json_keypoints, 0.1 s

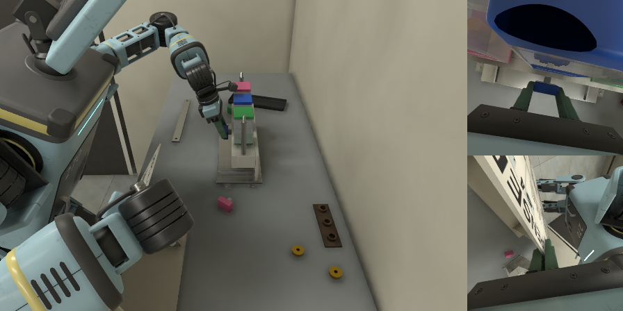R 331 -289 246, -41 57 -71, -87 0 50, 3. L 475 252 93, 34 0 -94, 0 -100 -1, 43. Base. Camera 511 -678 690, 0 80 -60, 100 0 0
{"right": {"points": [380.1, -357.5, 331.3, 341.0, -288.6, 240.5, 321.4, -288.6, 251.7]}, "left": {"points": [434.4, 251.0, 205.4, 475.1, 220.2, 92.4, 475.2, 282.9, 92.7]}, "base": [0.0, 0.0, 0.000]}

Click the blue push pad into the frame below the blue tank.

{"right": {"points": [380.2, -357.3, 331.8, 339.8, -288.5, 241.6, 322.5, -288.6, 251.6]}, "left": {"points": [437.3, 251.6, 205.2, 478.7, 225.4, 92.6, 478.8, 278.1, 92.7]}}
